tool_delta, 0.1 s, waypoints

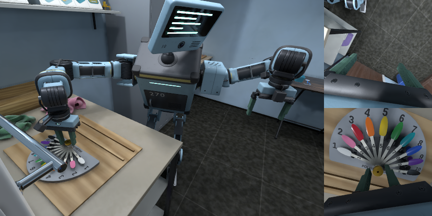R -355 481 511, 0 100 1, -100 0 4, 37. L 431 317 547, 0 100 0, 98 0 -17, 110. Base. Camera 548, 3 50 87, 100 -7 0

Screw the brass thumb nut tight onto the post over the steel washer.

R500500500500500470500 L500500500 B500500500
